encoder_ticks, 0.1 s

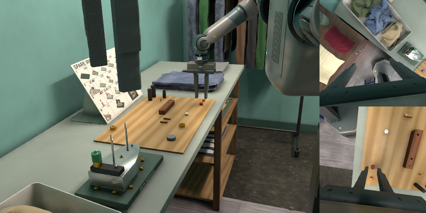R joints 75 100 -109 114 -103 58 -57, 304 -613 56, 0 0 -100, 96 -26 0, 34. L joints 135 75 -105 110 -69 112 -112, 444 478 471, 0 0 -100, 50 -86 0, 128. Torso joints 783. Base. Camera 338 871 565, 11 -93 -35, -99 -10 -4
2898,3187,809,3348,879,2708,1395,34,3579,2896,850,3298,1264,3320,774,128,783,0,0,2048

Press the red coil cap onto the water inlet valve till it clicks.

2897,3187,808,3350,878,2708,1397,34,3579,2896,850,3298,1264,3320,774,128,783,0,0,2048
